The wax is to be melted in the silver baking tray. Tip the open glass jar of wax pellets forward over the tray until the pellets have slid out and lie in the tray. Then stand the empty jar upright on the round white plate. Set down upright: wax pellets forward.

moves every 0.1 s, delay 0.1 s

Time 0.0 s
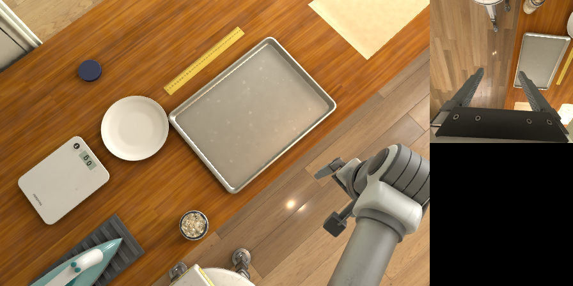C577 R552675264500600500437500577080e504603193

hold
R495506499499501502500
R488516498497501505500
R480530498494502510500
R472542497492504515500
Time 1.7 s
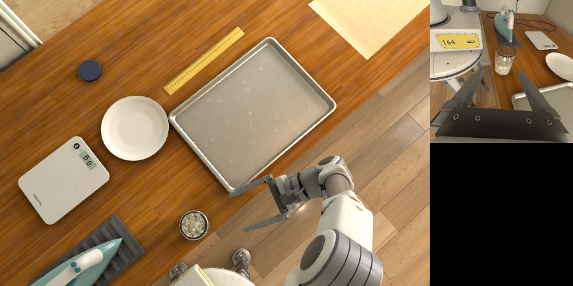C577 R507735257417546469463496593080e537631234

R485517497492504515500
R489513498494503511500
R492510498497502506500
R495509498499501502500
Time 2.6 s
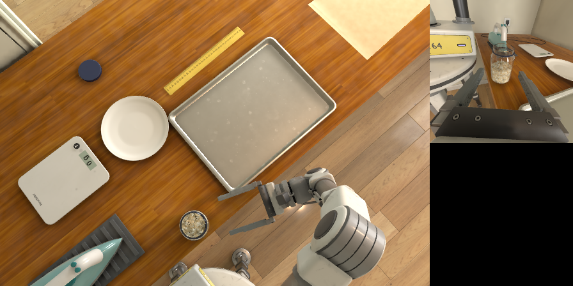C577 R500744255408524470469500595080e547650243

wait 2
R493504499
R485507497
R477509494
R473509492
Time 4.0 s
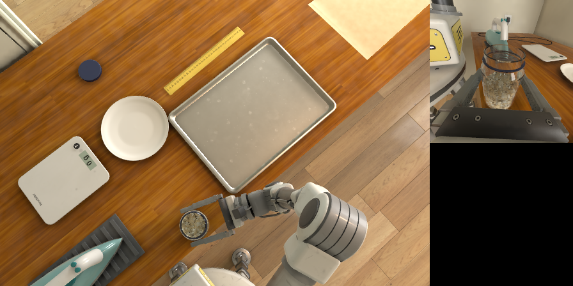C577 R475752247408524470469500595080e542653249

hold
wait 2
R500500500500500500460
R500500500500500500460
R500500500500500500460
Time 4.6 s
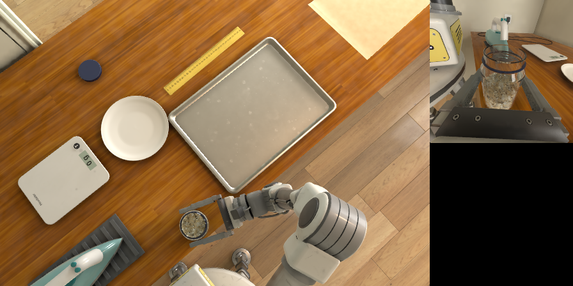C577 R474752247408524470469500595075e542654249

R500500500500500500490
R500500500500500500490
R500500500500500500490
R500499500
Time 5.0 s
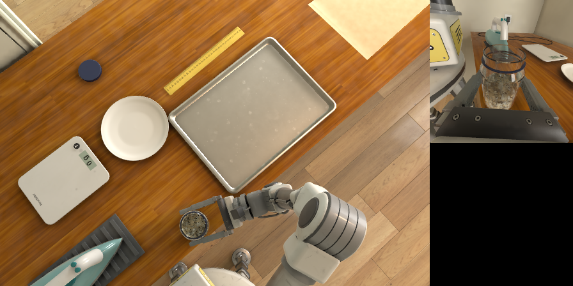C577 R474752247408524470469500595075e542654249

R501494501
R502487503
R504480509
R508475518499502501500e493482493
R513474530495509502500
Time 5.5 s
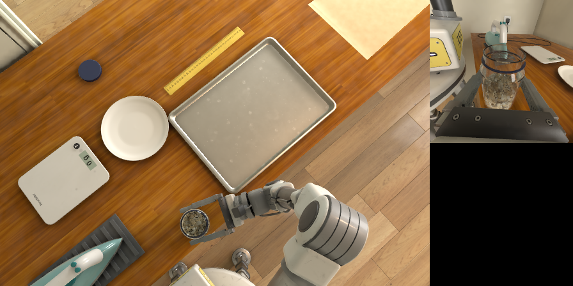C577 R475748249408525470469500595075e541649247

R516477539491516503500
R517483541488520504500
R515488537488520505500
R514492534488520505500
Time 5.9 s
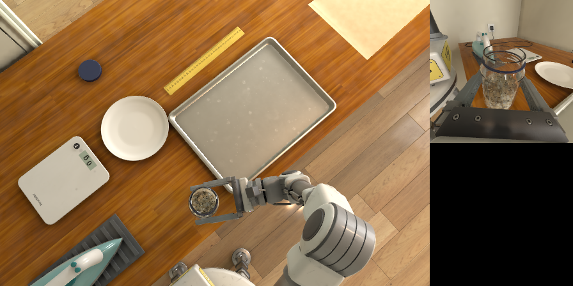C577 R481738264403519485487510599075e542646244

R514494533488520504500
R513495532487521503500
R513496531487521504500
R513497530488520504500
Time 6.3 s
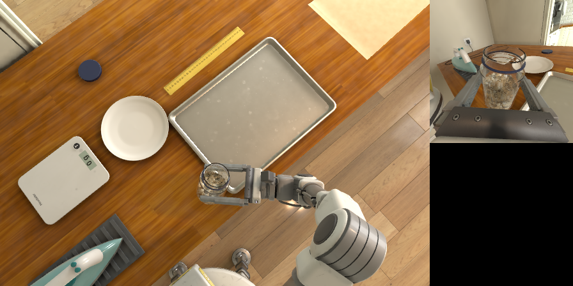C577 R488735280402512516519531593075e547647241

R514499530488520504500
R514499529488520503500
R514500529488520503500
R513501528488520504500
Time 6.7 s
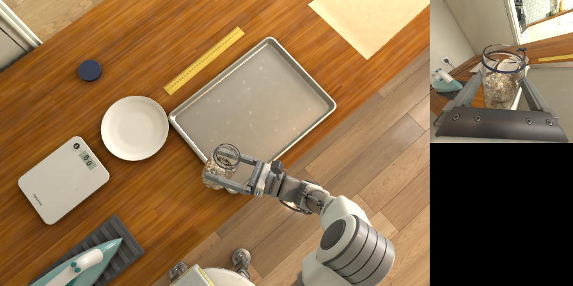C577 R494735292410512542542548577075e548646239

R514502528488521504500
R515502527488521504500
R515502526487520504500e492491499
R514503525487520504500
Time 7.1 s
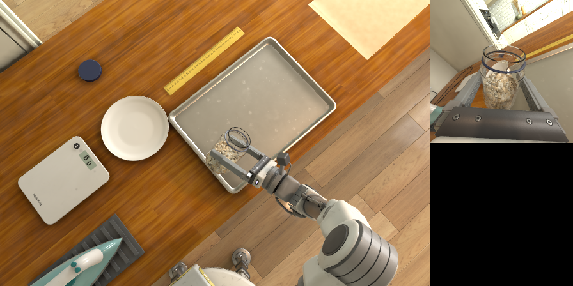C577 R499736303423516562557561555075e548644238

R514504526488520503500
R514505525488520503500
R515506525488520504500
R514508523488520504500
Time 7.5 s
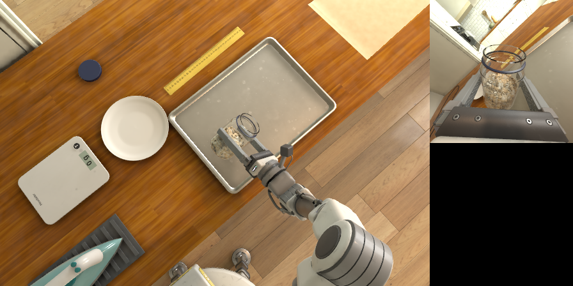C577 R505737314443525578566571525075e544640238

R514509523488519504500
R512509519489517503500
R509509515492513502500
R506509510495509501500
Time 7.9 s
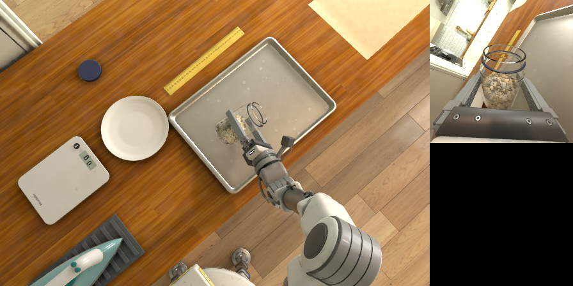C577 R512742324466538586564577491075e538638240

R504509506497506501500
R502505502498503501500
hold
hold
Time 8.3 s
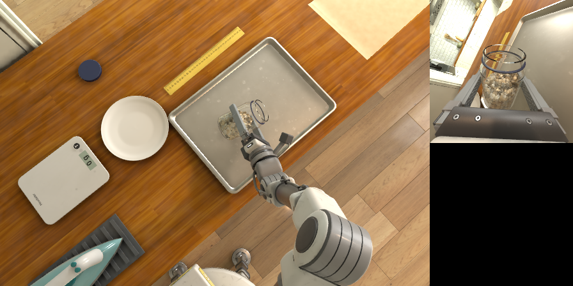C577 R513745326472541587562577483075e537639242

hold
hold
hold
hold
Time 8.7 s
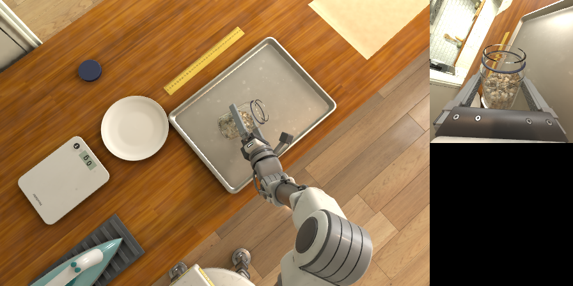C577 R513745326472541587562577483075e537639242

hold
hold
hold
hold
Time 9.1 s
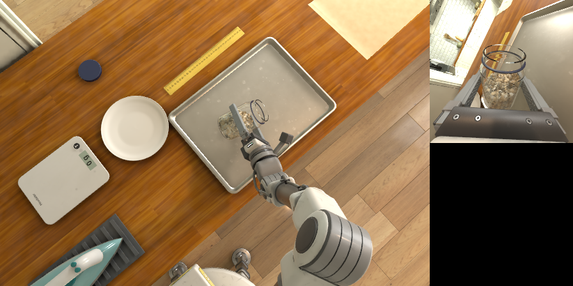C577 R513745326472541587562577483075e537639242

hold
hold
R500500500499500504500
R499501500497500509500
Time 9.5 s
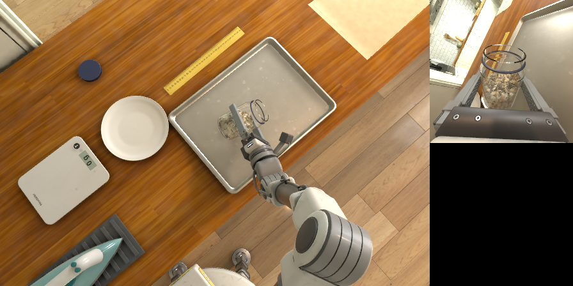C577 R513745326472541587562577483075e537639242

R499501499496500514500
R499501499495500516500
R499501499495500517500
R500500500495500518500
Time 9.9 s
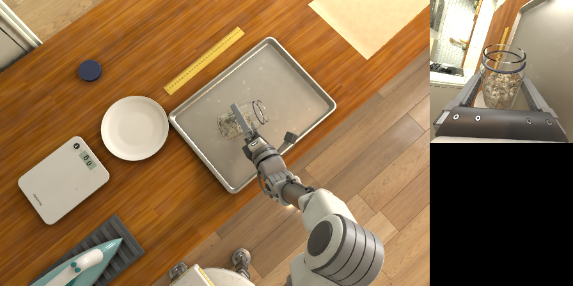C577 R513746326465540584547586479075e543641240

R501500500494500518500
R501499500494500518500
R501499500494500517500
R502498500495500517500e512512497
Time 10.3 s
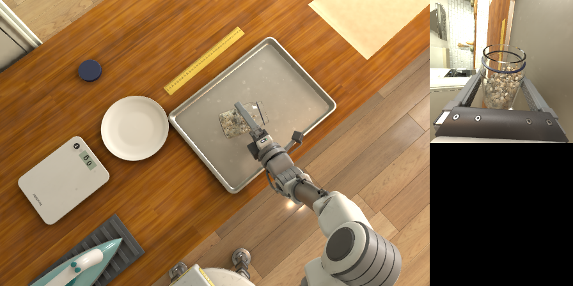C577 R513746326454536581521593470075e552648236

R503498500495500518500
R500497497495500518500
R489496486495500516500
R474496474495500514500
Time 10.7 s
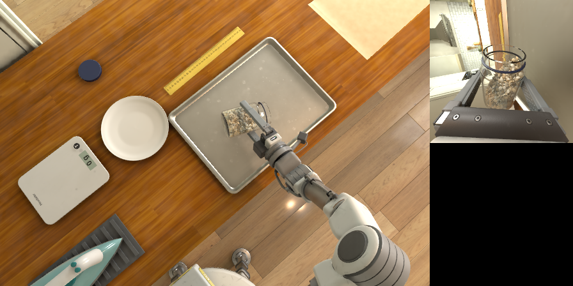C577 R514745326446530579500593464075e556651235

R464496468496500511500
R459496468498500509500
R455497472498500507500
R453497478498500507500
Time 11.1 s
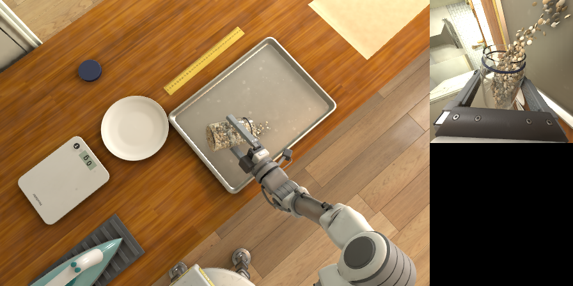C577 R498744313442524577483590459075e557651234

R451497491498499506500
R453498505498499506500
R461498524498499505500e481510525
R475498538499500505500e484511522
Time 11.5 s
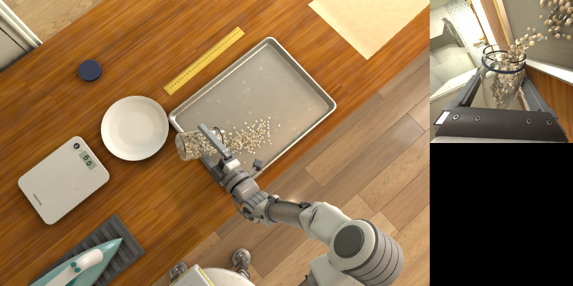C577 R478743311439521576475586456075e552655242

R496497546499500505500e491511514
R513497547498500505500e500512506
R527497544498500504500
R534498540499501504500
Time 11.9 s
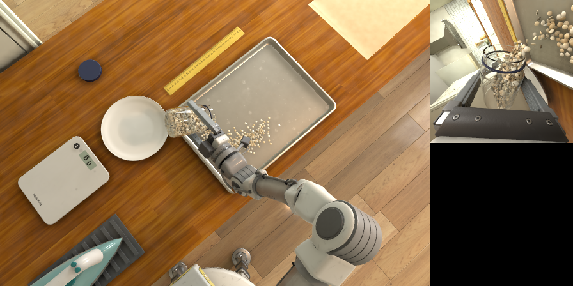C577 R476742328437519576470584455075e550659246

R539498537499501504500
R541498534499500504500
R543497531499500504500
R545498528498501505500
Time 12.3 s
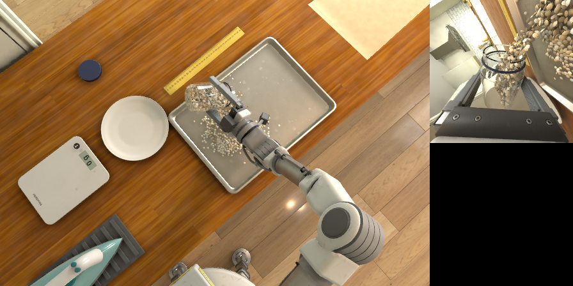C577 R491741344436516575465581453075e553665246

R547497523498501505500
R548497517499500504500
R549497504499500504500
R546498489499501505500e511502490
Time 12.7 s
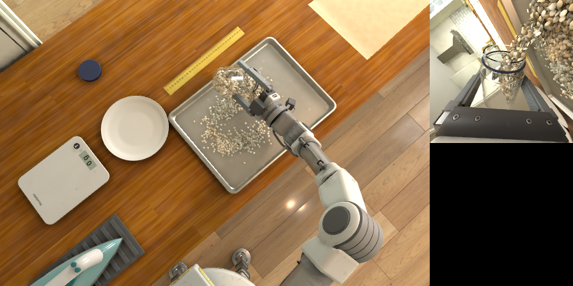C577 R510740354435514575460578451075e555670246

R538497472499501505500
R523497461498500505500
R505497454498500505500
R488497453499500504500
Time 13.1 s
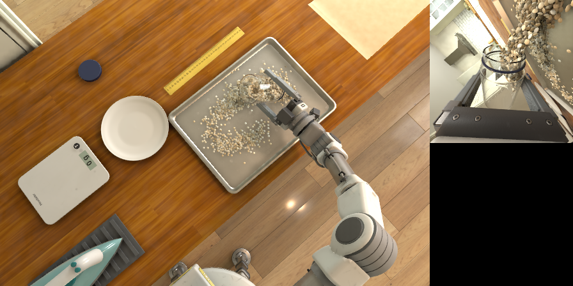C577 R526740344435511575455574450075e561669239

R474497455499500505500
R467497459499499505500
R462497463498499505500
R460497467498499505500
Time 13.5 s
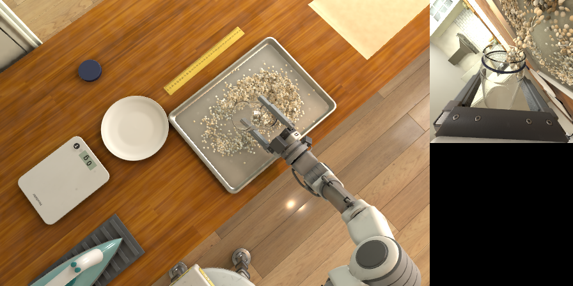C577 R517739325435508575449569449075e566662230

R455495473498499506500
R454494483498499507500
R457492503498500509500
R467492521497500510500
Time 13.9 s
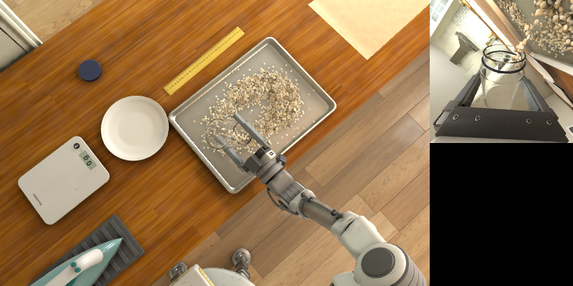C577 R497736314434504575443562446075e566662230

R486492529497500510500
R503492526497500509500
R508495515
R504497506
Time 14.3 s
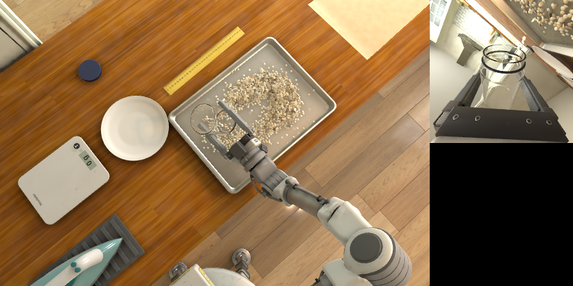C577 R492733323434498575436552444075e564666235

hold
hold
hold
hold
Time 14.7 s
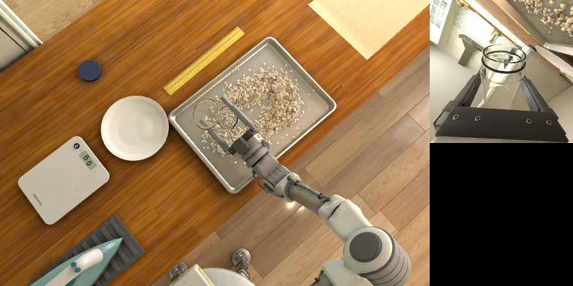C577 R493733325434498575435551444075e564666235

hold
hold
hold
R500499499504499497500
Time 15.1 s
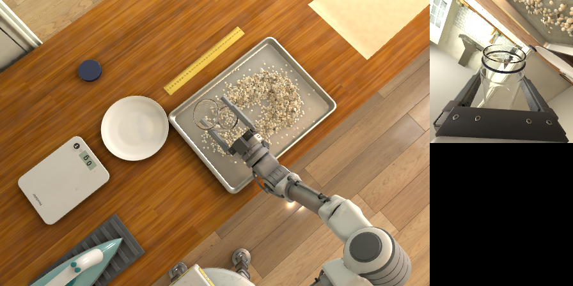C577 R493733325434498575435551444075e564666235

R499498499509498494500
R498497499515496490500
R498497499519496486500
R497496499521496485500
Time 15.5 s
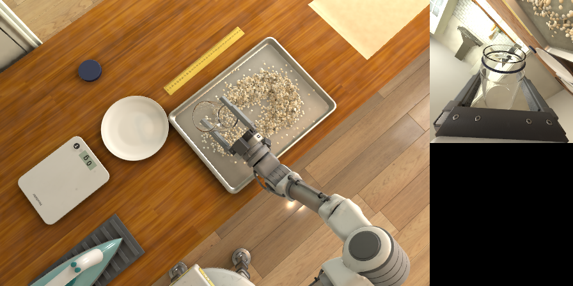C577 R493732325431495572442563449075e564667235

R496495499522495485500
R494495499522495485500
R492495498521495485500
R490495498521496485500
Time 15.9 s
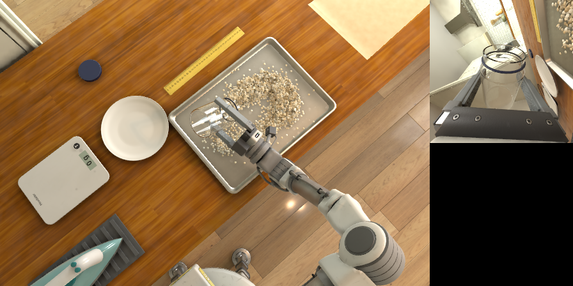C577 R491730324425489565461587470075e563669237

R489495499521496485500
R487496498521495485500
R485496498521495485500
R483496499521496485500
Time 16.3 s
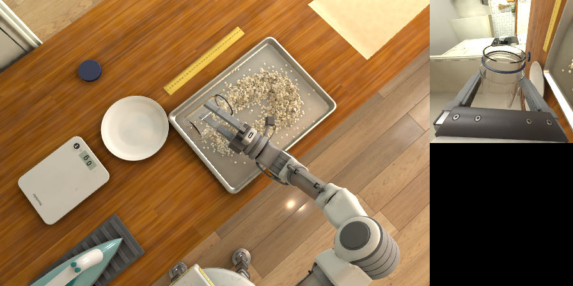C577 R486729323418488556484599497075e561669240

R481496499521496485500
R478497499521495484500
R477498499521495484500
R475499499521495485500
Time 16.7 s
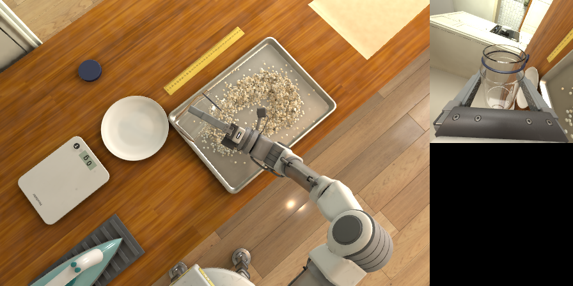C577 R478727323412491547505596528075e558668243

R473500498521495485500
R472501499521496485500
R471501499521496485500
R470502499521495485500e484492510
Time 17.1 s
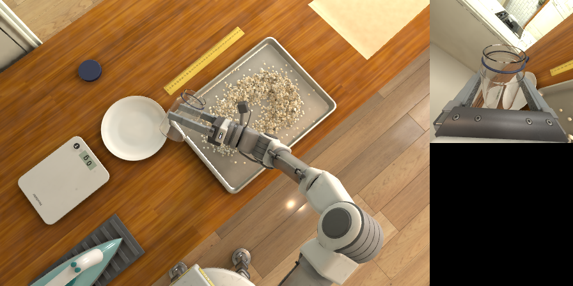C577 R467727322408498539523579557075e553666246

R469504499521495485500
R469506499521495485500
R469507499521496485500
R470508500521496484500
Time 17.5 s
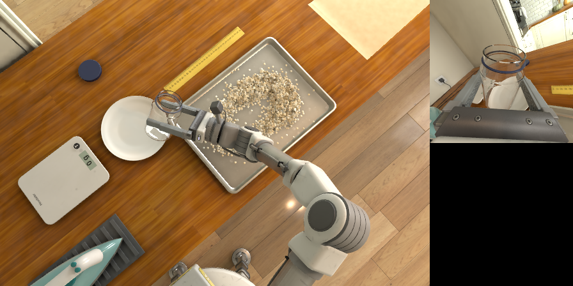C577 R454729322406508533532551580075e546663251

R471510500521495484500
R472512500521495485500
R474515500520496486500
R475520499514497490500
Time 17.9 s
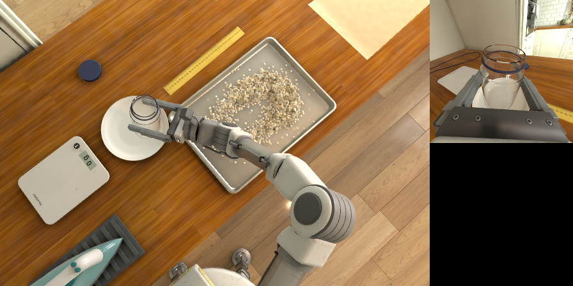C577 R441734322407519531534516593075e541663254

R475524500507498494500
R482525501
R489523500
R496517500
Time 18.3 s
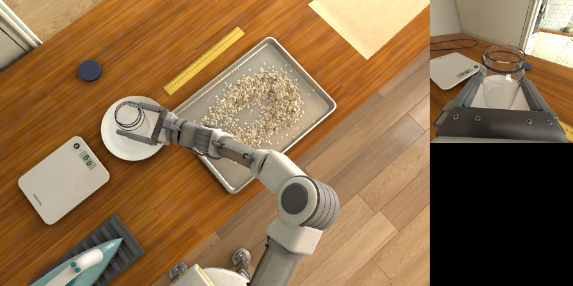C577 R431743322408525531532500595075e536670259

R498511499
R500505499
R501502500501500500500
hold
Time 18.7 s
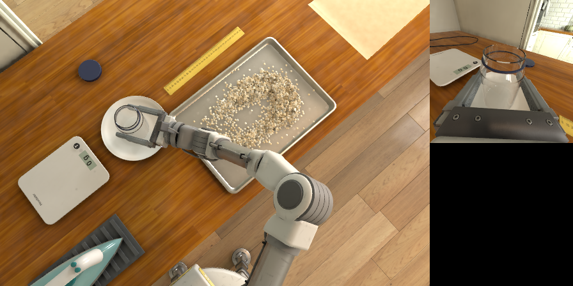C577 R430749322408525531532500595075e536675261

R500499500
hold
R500502500
R500504500
R500505500
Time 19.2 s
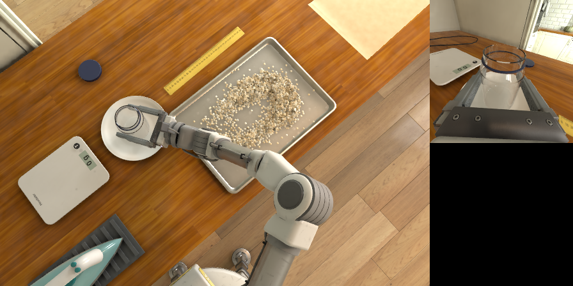C577 R430749322408524531532500595075e536675261

R500505500
R500506500
R500500500
hold
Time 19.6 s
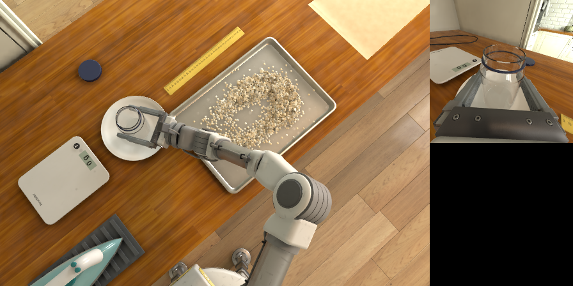C577 R430751322408524531532500595075e536677261

hold
hold
hold
hold
R500500500500500500510
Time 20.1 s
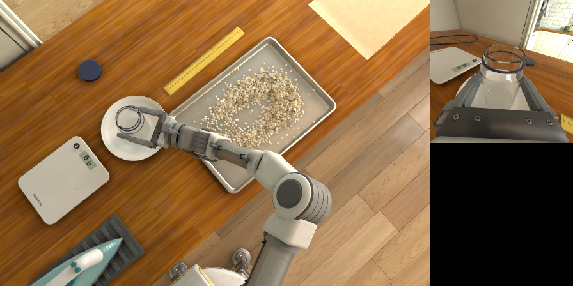C577 R430751322408524531532500595075e536677261

hold
hold
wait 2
R505498498
R514496495
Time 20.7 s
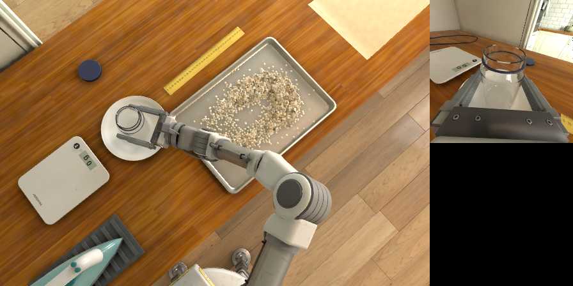C577 R430751322408524531532500595080e537676261

R525490492
R533484489
R536478487
R535475488
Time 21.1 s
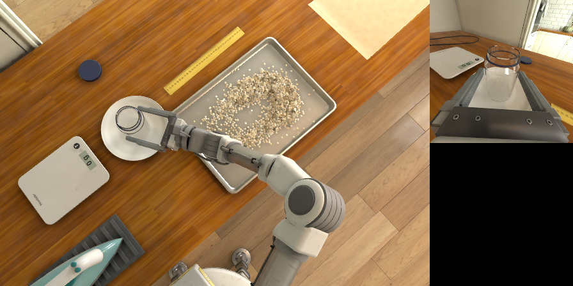C577 R442746318408524531532500595080e544668254

R532471489
R528467490
R522468492
R515475495
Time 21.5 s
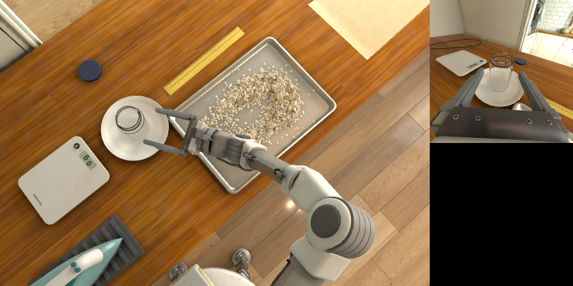C577 R455733314408525532533500595080e548654245

R509484497
hold
hold
hold
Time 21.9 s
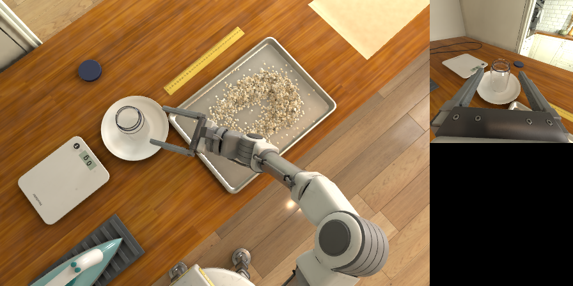C577 R458727313408524531532500595080e548650242

hold
hold
hold
hold
